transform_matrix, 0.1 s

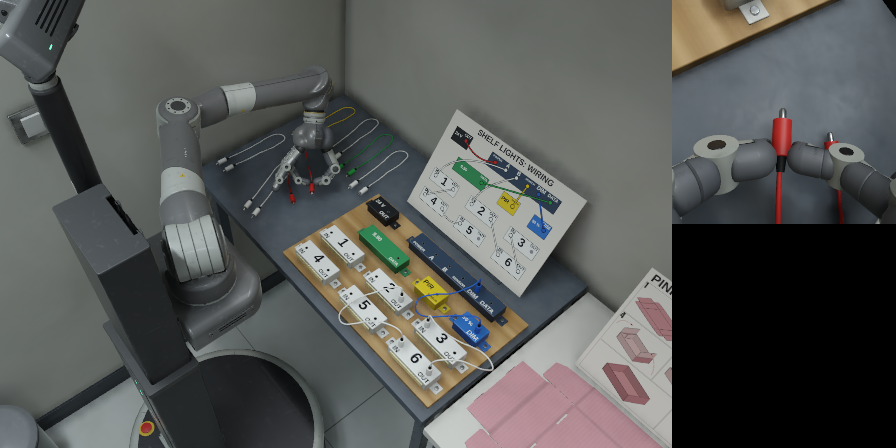R 500 197 878, -41 -43 -81, -82 56 13, 6, tips 0 -17 158, 30 100 174, 0 12 161, -30 95 176. Base. Camera -218 -824 2187, 40 51 -76, 78 -62 0
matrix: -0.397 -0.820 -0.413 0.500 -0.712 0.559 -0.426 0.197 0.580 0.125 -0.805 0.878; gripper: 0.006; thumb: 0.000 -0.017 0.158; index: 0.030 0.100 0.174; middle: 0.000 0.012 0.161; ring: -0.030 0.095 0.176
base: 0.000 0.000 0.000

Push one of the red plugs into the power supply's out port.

matrix: -0.469 -0.822 -0.324 0.511 -0.753 0.564 -0.339 0.178 0.461 0.085 -0.883 0.885; gripper: 0.000; thumb: 0.000 -0.009 0.154; index: 0.030 0.095 0.176; middle: 0.000 -0.001 0.153
